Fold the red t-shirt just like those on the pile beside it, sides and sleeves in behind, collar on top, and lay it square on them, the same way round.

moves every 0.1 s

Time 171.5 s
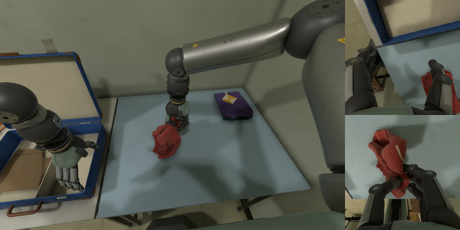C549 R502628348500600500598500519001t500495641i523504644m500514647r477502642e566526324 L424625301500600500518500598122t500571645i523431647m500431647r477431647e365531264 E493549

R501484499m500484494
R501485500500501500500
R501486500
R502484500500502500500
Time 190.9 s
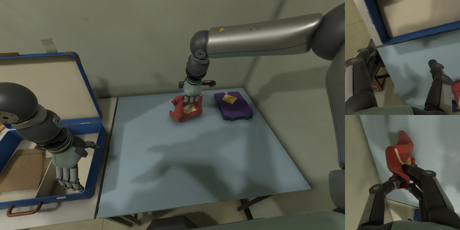C549 R517620381496595532512532406000t500496641i523503644m500514647r477501642e579526321 L424625301500600500518500598122t500571645i523431647m500431647r477431647e364531264 E493549

R502505492
hold
R501499499
hold
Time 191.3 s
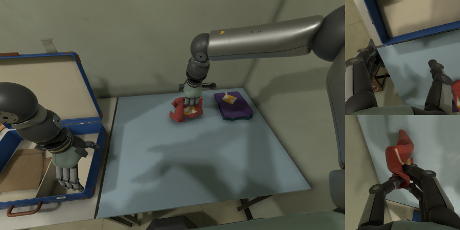C549 R517621380496595532512532406000t500496641i523503644m500514647r477501642e580526321 L424625301500600500518500598122t500571645i523431647m500431647r477431647e364531264 E493549

hold
hold
hold
hold
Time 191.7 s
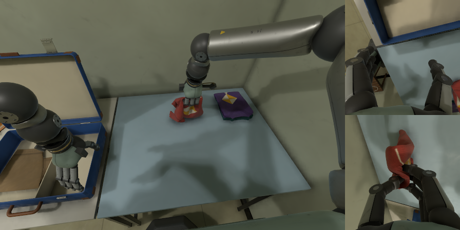C549 R517621380496595532512532406000t500496641i523503644m500514647r477501642e580526321 L424625301500600500518500598122t500571645i523431647m500431647r477431647e364531264 E493549

hold
hold
hold
hold
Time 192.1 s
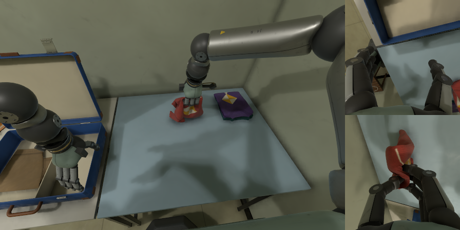C549 R517621380496595532512532406000t500496641i523503644m500514647r477501642e580526321 L424625301500600500518500598122t500571645i523431647m500431647r477431647e364531264 E493549

hold
hold
hold
hold
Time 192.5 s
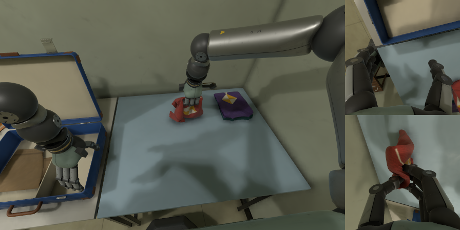C549 R517621380496595532512532406000t500496641i523503644m500514647r477501642e580526321 L424625301500600500518500598122t500571645i523431647m500431647r477431647e364531264 E493549

hold
hold
hold
R502504494
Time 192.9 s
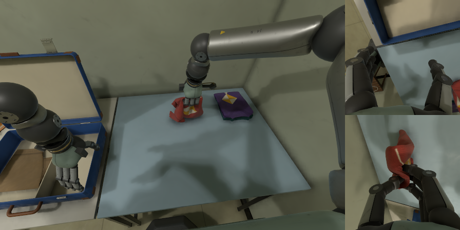C549 R517621380496595532512532406000t500496641i523503644m500514647r477501642e580526321 L424625301500600500518500598122t500571645i523431647m500431647r477431647e364531264 E493549

R503510488
R504513485
R504514484
R504516482
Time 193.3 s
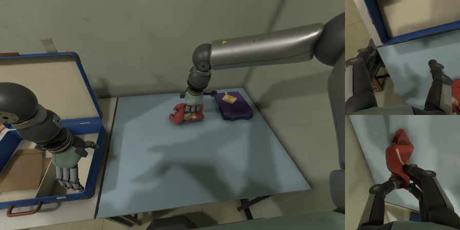C549 R519628374497595532512532406000t500496641i523503644m500514647r477501642e582529321 L424625301500600500518500598122t500571645i523431647m500431647r477431647e364531264 E493549

R504517482
R504517481e505506500
R504518480e505506500
R504519479i500495498e504509501 L501499499
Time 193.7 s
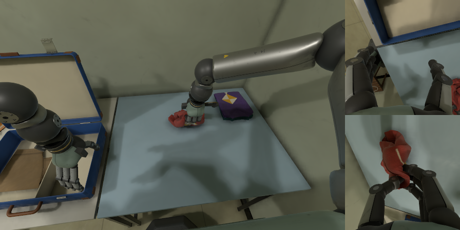C549 R520636365496595532512532406000t500496641i523503643m500514647r477501642e585532321 L424625301500600500518500598122t500571645i523431647m500431647r477431647e364531264 E493549

R503519479e502511502
R503519480e502511502
R503520479i500495498e502512502
R503520479e501512502
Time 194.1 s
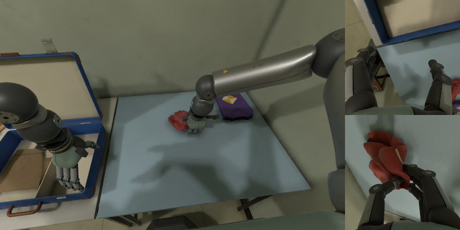C549 R521645357496595532512532406000t500496641i523503644m500514647r477501642e586537322 L424625301500600500518500598122t500571645i523431647m500431647r477431647e364531264 E493549

R503519480e500511502
R503518480
R503516481
R502514481
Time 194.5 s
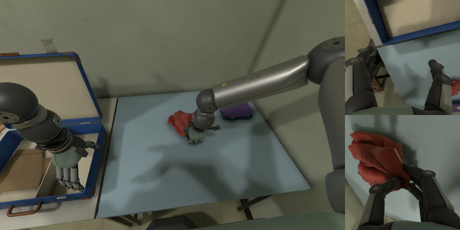C549 R523653349497595532512532406000t500496641i523503644m500514647r477501642e586541323 L424625301500600500518500598122t500571645i523431647m500431647r477431647e364531264 E493549

R500511481
R500510482
R500508485
R500504491
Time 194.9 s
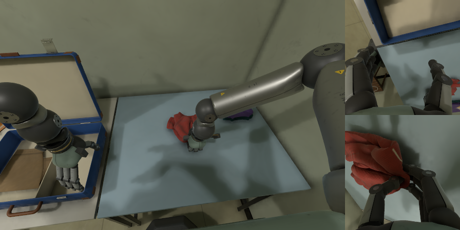C549 R522657342496595532512532406000t500496641i523503644m500514647r477501642e585545323 L424625301500600500518500598122t500571645i523431647m500431647r477431647e364531264 E493549

R500501496
hold
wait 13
R501501498499500500500r500499500
R501502497497500500500t500508496i500499499m500487495r500502501
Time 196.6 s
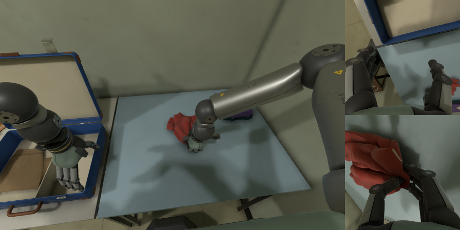C549 R522658341496595531512532406000t500496641i523503644m500514647r477501642e585545323 L424625301500600500518500598122t500571645i523431647m500431647r477431647e364531264 E493549

R501502497496500500500t500495502i500508502m500496498r500510504
R500501498496500500500t500491504i500509503m500498499r500511504
R500500498496500499500t500486504i500512503m500502500r500514504
R501500497496500499500i500507501m500500499r500508502
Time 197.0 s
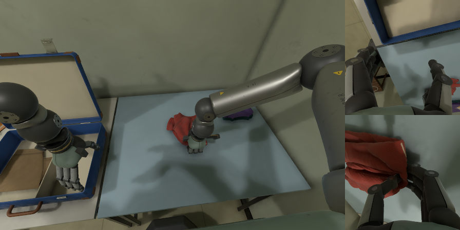C549 R522659340497597525512526404006t500489644i523511646m500513647r477511646e585546323 L424625301500600500518500598122t500571645i523431647m500431647r477431647e364531264 E493549

R501499498496500500500t500491502i500506501m500503500r500506501
R501499499496500500500t500497501i500501500m500501500r500501500
R501499498496500500500t500496500i500503500m500504500r500504500
R500499497497500500500t500499500i500501500m500502500r500501500
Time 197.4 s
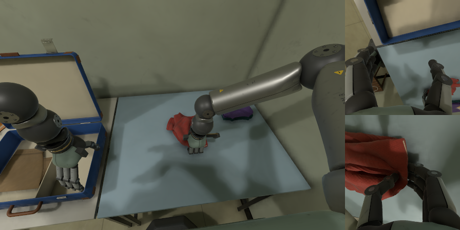C549 R522659340498598519512519403016t500482645i523516647m500516647r477516647e585545323 L424625301500600500518500598122t500571645i523431647m500431647r477431647e364531264 E493549

R500498498497500499500t500496500i500504500m500505500r500505500
R500496498496500499500t500499500i500501500m500501500r500501500
R501489498t500496500i500504500m500504500r500504500
R502482497t500499500i500501500m500501500r500501500e502487498
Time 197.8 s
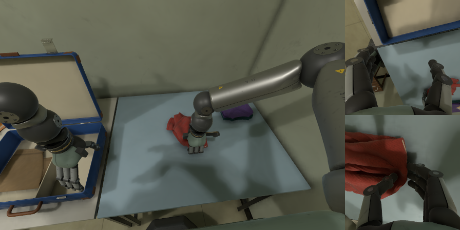C549 R522657339499599515512515402022t500479645i523519647m500519647r477519647e585544323 L424625301500600500518500598122t500571645i523431647m500431647r477431647e365531264 E493549

R503478496t500496500i500504500m500504500r500504500e505483496
R503476497t500499500i500501500m500501500r500501500
R504475498t500496500i500504500m500504500r500504500
R506474500t500494500i500506500m500507500r500506500
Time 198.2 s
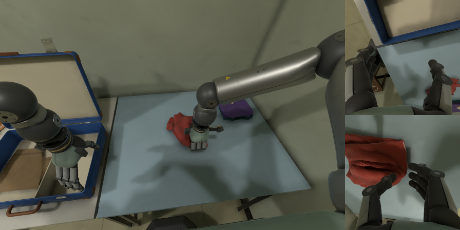C549 R524646338498599515512515402027t500477645i523522647m500522647r477522647e588536321 L424625301500600500518500598122t500571645i523431647m500431647r477431647e364531264 E493549

R511474501t500490500i500510500m500510500r500509500
R516474503
R521475505r500505500
R525476506
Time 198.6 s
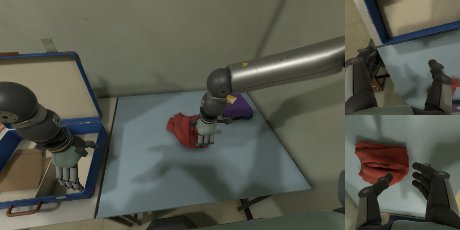C549 R530635340499599515512515402045t500468645i523531647m500531647r477530647e596530316 L424625301500600500518500598122t500571645i523431647m500431647r477431647e364531264 E493549

R527480507e523490484
R527485507e523492484
R526489507
R526491507
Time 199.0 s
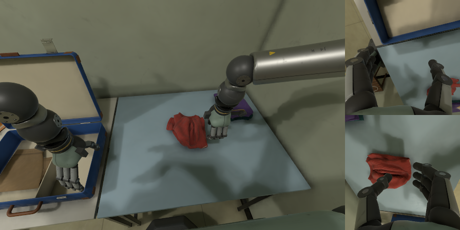C549 R542628343498599515512515402047t500467645i523532647m500532647r477531647e606527308 L424625301500600500518500598122t500571645i523431647m500431647r477431647e364531264 E493549

R526493508
R526494508
R526495508
R524497508500500500500
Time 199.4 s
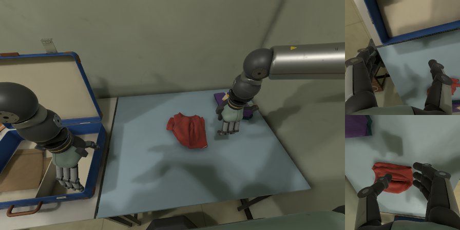C549 R553625347499599515512515402047t500467645i523532647m500532647r477531647e614529302 L424625301500600500518500598122t500571645i523431647m500431647r477431647e364531264 E493549

R522498507
R519498506e508500492
R511499503
R503499500
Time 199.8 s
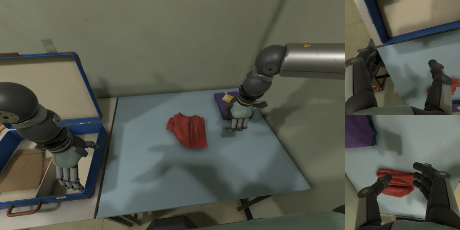C549 R561625350498599515512515402047t500467645i523532647m500532647r477531647e618529298 L424625301500600500518500598122t500571645i523431647m500431647r477431647e364531264 E493549

R500499499500500500500
hold
hold
R497499501500496500500
R494500503500492499500
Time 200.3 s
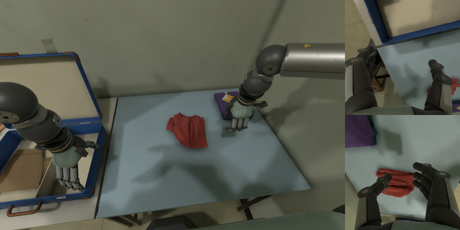C549 R561625351498599515515515402047t500467645i523532647m500532647r477531647e618529299 L424625301500600500518500598122t500571645i523431647m500431647r477431647e364531264 E493549

R492500505500490499500
R491500506500489499500
R491500506499488498500
R491501506499487498500
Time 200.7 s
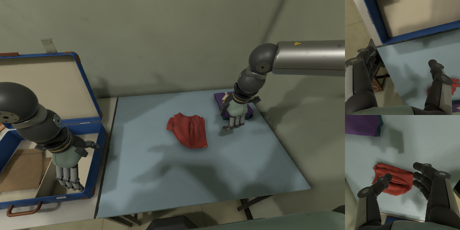C549 R557625353498599513531513406047t500467645i523532647m500532647r477531647e614528302 L424625301500600500518500598122t500571645i523431647m500431647r477431647e364531264 E493549

R490501508500486499500
R490502508500486499500
R490502509500486498500
R490503509499485498500e483496512
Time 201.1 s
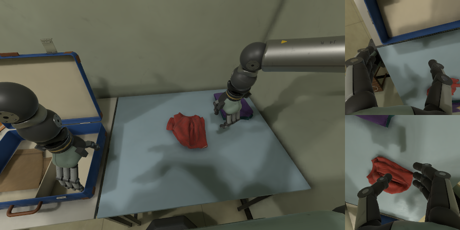C549 R552626357498599512551512415047t500467645i523532647m500532647r477531647e609528307 L424625301500600500518500598122t500571645i523431647m500431647r477431647e364531264 E493549

R489504510499484498500
R489504511500484498500e485504512
R489505511500484498500e487509512
R489505511499483498500i500501500m500501500r500501500e485507512
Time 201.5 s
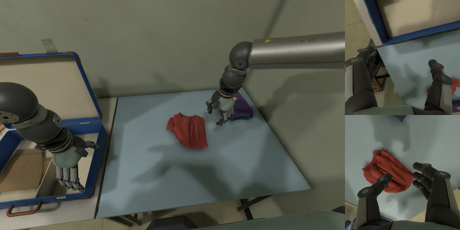C549 R547629362498599511571509430047t500467645i523532647m500532647r477531647e602528312 L424625301500600500518500598122t500571645i523431647m500431647r477431647e364531264 E493549

R489506511499483499500e482503512
R489506512500484498500e481503512
R489506512500484498500e481502511
R490507512500484498500
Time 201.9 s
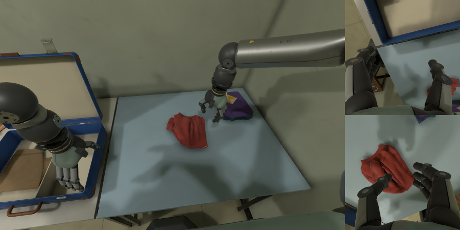C549 R542632368499600509586506450048t500467645i523532647m500532647r477532647e594530316 L424625301500600500518500598122t500571645i523431647m500431647r477431647e364531264 E493549

R490507512500484498500
R490507512499485499500t500499500r500501500
R491509512498485499500e481510510
R491511511498486499500
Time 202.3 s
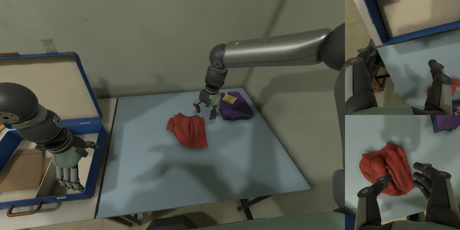C549 R538636374499600507596503472048t500466645i523532647m500532647r477532647e586532320 L424625301500600500518500598122t500571645i523431647m500431647r477431647e364531264 E493549

R492514512498487499500e480514510
R493515512498487499500e481519510
R493516511498488499500
R493517510498489500500
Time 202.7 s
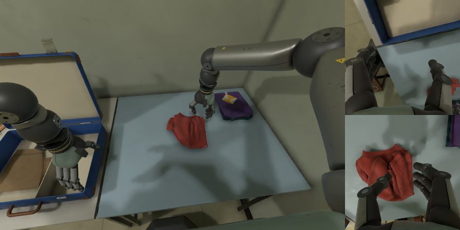C549 R534643379500600503600500491048t500466645i523532647m500532647r477533647e578538324 L424625301500600500518500598122t500571645i523431647m500431647r477431647e364531264 E493549

R494515510498490500500e479517507
R495513508498491499500e481518506
R497507504e487513504
R499501501e496504501
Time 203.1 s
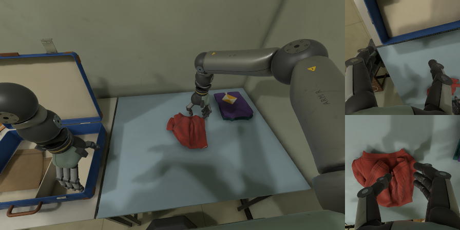C549 R531649382500600500600500504048t500466645i523532647m500532647r477533647e571545327 L424626300500600500518500598122t500571645i523431647m500431647r477431647e365531264 E493549

hold
R501499498500499500500
hold
R501500499
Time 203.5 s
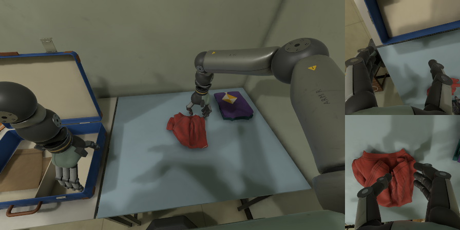C549 R531648383500600500600500505048t500466645i523532647m500532647r477533647e570544327 L424624301500600500518500598122t500571645i523431647m500431647r477431647e364531264 E493549

hold
hold
R501504499
R500508498
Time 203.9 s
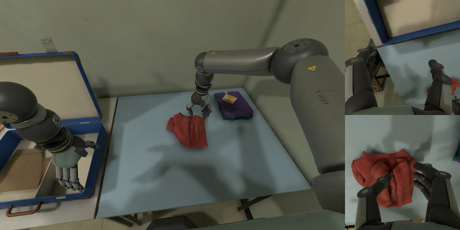C549 R532649383500600500600500505048t500466645i523532647m500532647r477533647e570544327 L424625301500600500518500598122t500571645i523431647m500431647r477431647e364531264 E493549

R500512498
R500513499
R500513499
R500513499
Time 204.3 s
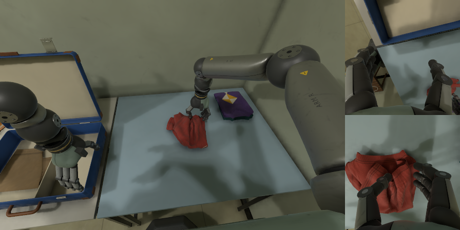C549 R531655382500600500600500505048t500466645i523532647m500532647r477533647e569548327 L424625301500600500518500598122t500571645i523431647m500431647r477431647e364531264 E493549

R500512498
R501510498
R501505499
hold
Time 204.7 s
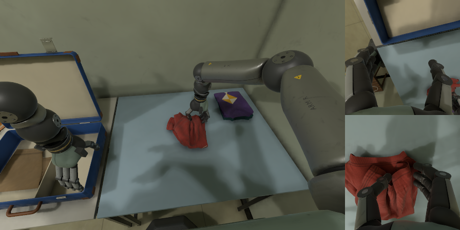C549 R531659382500600500600500505048t500466645i523532647m500532647r477533647e568551327 L424625301500600500518500598122t500571645i523431647m500431647r477431647e364531264 E493549

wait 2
Rt500502500i500498500m500499500r500498500
Rt500503499
Rt500507498i500496499m500497499r500496499
Rt500510498i500495499m500495499r500495499
Rt500510498i500495499m500494499r500495499
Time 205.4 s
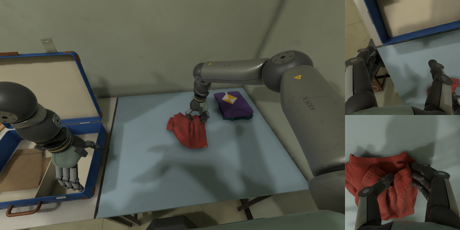C549 R531659382500600500600500505038t500473644i523528646m500529646r477528646e568551327 L424625301500600500518500598122t500571645i523431647m500431647r477431647e364531264 E493549

Rt500511497i500493499m500493499r500494499
Rt500510497i500493499m500493499r500493499
Rt500508498i500494499
Rt500506500i500495500m500495500r500495500
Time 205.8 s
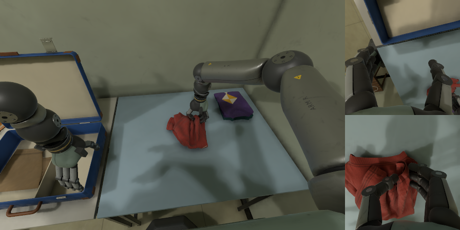C549 R531659382500600500600500505021t500483641i523521645m500522645r477522645e568551327 L424625301500600500518500598122t500571645i523431647m500431647r477431647e364531264 E493549

Rt500504500i500496500m500496500r500496500
Rt500504500i500496500m500495500r500496500
Rt500505499i500495499m500495499r500495499
Rt500506498i500495499m500495499r500495499
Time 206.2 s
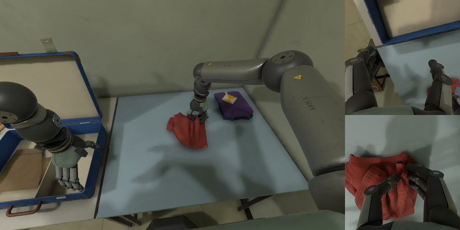C549 R531659382500600500600500505011t500488641i523516645m500517645r477517645e568551327 L424625301500600500518500598122t500571645i523431647m500431647r477431647e364531264 E493549

Rt500506498i500495499m500496499r500495499
Rt500506499i500496500m500496500r500495500
Rt500507498i500495499m500495499r500495499
Rt500508498i500495499m500494499r500494499
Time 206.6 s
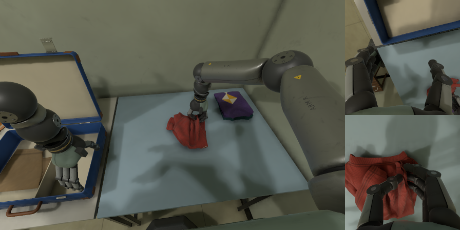C549 R531659382500600500600500505003t500493640i523511644m500514645r477512644e568551327 L424625301500600500518500598122t500571645i523431647m500431647r477431647e364531264 E493549

Rt500509496i500494498m500492498r500494498
Rt500510495i500494498m500490497r500493498
Rt500512494i500494498m500489497r500493498
Rm500488496
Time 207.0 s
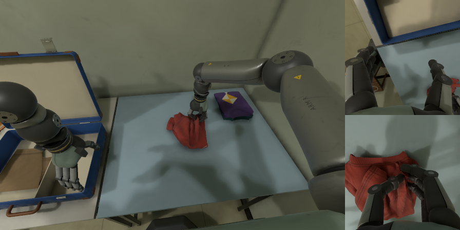C549 R531659382500600500600500505001t500496640i523505642m500515646r477508644e568551327 L424625301500600500518500598122t500571645i523431647m500431647r477431647e364531264 E493549

Rt500512494i500497499m500487496r500494498
Ri500497500
R501499499
Rt500512494m500486495r500494498
Rm500485495
Ri500499500
Rr500493498
Rt500513493i500498499
Rm500484494
Rr500493497
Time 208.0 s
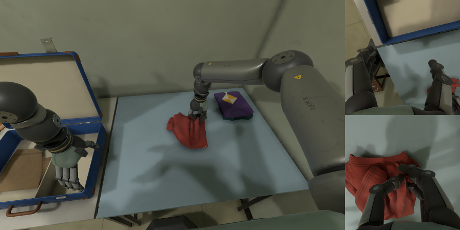C549 R531659382500600500600500505001t500496641i523500641m500515647r477506644e568551327 L424625301500600500518500598122t500571645i523431647m500431647r477431647e364531264 E493549

Ri500499500
hold
R501495498
R502488496t500514493m500483494
R502482494
R502480493
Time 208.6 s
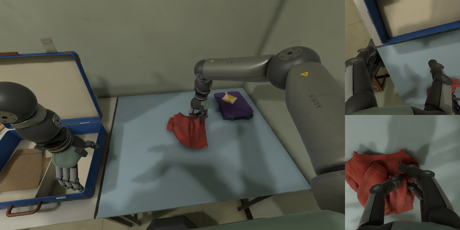C549 R532655381500600500600500505001t500497641i523499642m500516647r477506644e571548327 L424625300500600500518500598122t500571645i523431647m500431647r477431647e364531264 E493549

R502479491t500514492i500499500m500482494r500492497
R502477490
R502477489
R503478487i500499500
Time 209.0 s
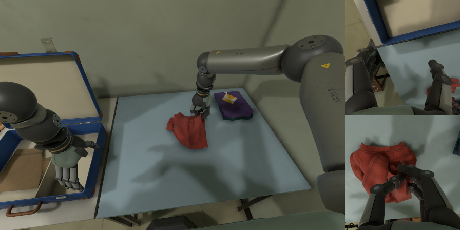C549 R532645377500600500600500505001t500497641i523499642m500516648r477506645e576541325 L424625301500600500518500598122t500571645i523431647m500431647r477431647e364531264 E493549

R503479486t500515492m500481493r500492497
R503480486
R503483486
R502486487t500515491i500499500r500491496
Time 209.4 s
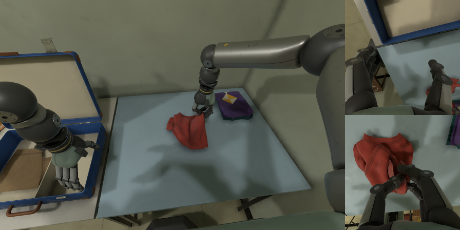C549 R533637372500600500600500505001t500497642i523498642m500516648r477506645e582535323 L424625301500600500518500598122t500571645i523431647m500431647r477431647e364531264 E493549

R501490491
R501495496m500480493
Rt500516491
hold
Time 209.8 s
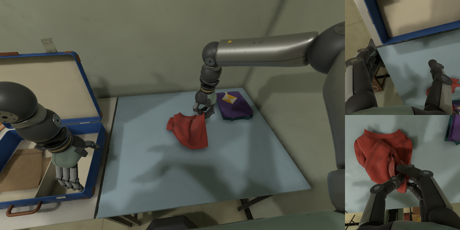C549 R534634370500600500600500505001t500497642i523497642m500516648r477505645e584534322 L424625301500600500518500598122t500571645i523431647m500431647r477431647e364531264 E493549

Ri500499500
Rm500480492r500491496
hold
R499500498
hold
R500499499
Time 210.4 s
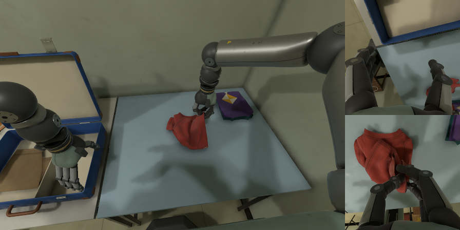C549 R533635369500600500600500505001t500497642i523496642m500516648r477505645e583534322 L424625301500600500518500598122t500571645i523431647m500431647r477431647e364531264 E493549

hold
hold
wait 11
R502493494500499500500
R503486488500497500500
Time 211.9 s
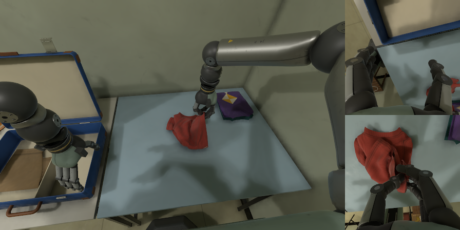C549 R534633368501600500600500506001t500497642i523496642m500516648r477505645e584533321 L424625301500600500518500598122t500571645i523431647m500431647r477431647e364531264 E493549

R503483485500496501500
R504483484500495500500
R504483483500495500500
R503484481500495500500
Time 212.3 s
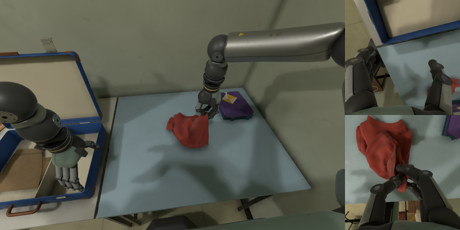C549 R535626361500600500599500513001t500497642i523496642m500516648r477505645e590529318 L424625301500600500518500598122t500571645i523431647m500431647r477431647e364531264 E493549

R504485479499494500500
R505487478499494500500
R505490476500493500500
R504492474500491500500
